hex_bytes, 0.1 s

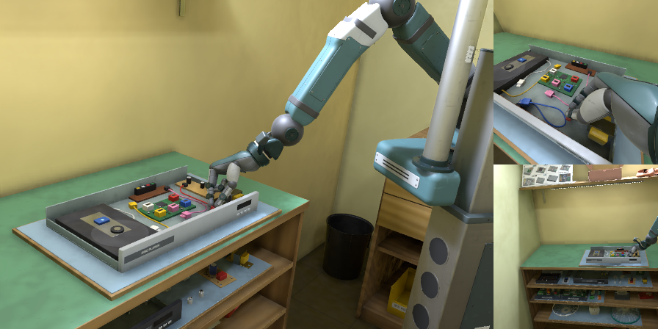R -29 454 1002, -24 79 -56, -86 10 51, 0, tips 15 36 124, 16 53 125, 6 45 64. Base. Camera 490, 3 33 94, 99 -10 0

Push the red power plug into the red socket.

800800800800800800FFF8007B380D7F386680D80080080D800800800
